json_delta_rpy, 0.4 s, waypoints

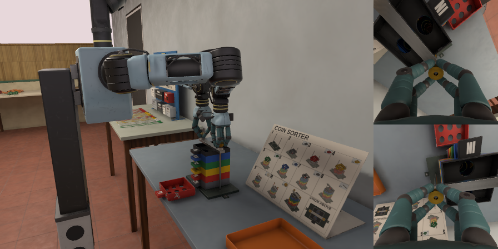R 469 -82 220, 0 0 -100, 15 99 0, 3, tips 19 -11 131, 19 9 130, -19 9 131, -19 -9 130. L 470 78 219, 0 0 -100, -78 63 0, 1, tips 19 8 130, 19 -9 130, -19 -8 130, -19 9 130. Base. Camera -63 -978 567, 38 89 -25, 92 -40 -2

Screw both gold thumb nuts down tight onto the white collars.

{"right": {"position": {"x": 0.4, "y": 0.1, "z": -0.9}, "rotation": {"roll": 0.1, "pitch": 0.0, "yaw": -2.9}, "grip": 0.25, "thumb": {"thumb_x": 0.0, "thumb_y": -11.2, "thumb_z": 0.5}, "index": {"index_x": 0.0, "index_y": 13.8, "index_z": 0.4}, "middle": {"middle_x": 0.0, "middle_y": 12.8, "middle_z": 0.5}, "ring": {"ring_x": 0.0, "ring_y": -13.8, "ring_z": 0.5}}, "left": {"position": {"x": 0.2, "y": 1.1, "z": -1.1}, "rotation": {"roll": 0.1, "pitch": 0.1, "yaw": -2.9}, "grip": 0.26, "thumb": {"thumb_x": -0.5, "thumb_y": 14.0, "thumb_z": 0.6}, "index": {"index_x": 0.0, "index_y": -12.9, "index_z": 0.6}, "middle": {"middle_x": 0.0, "middle_y": -15.6, "middle_z": 1.3}, "ring": {"ring_x": 0.0, "ring_y": 12.9, "ring_z": 0.6}}, "base": {"forward": -0.1, "left": 0.0, "turn_left": 0.0}}
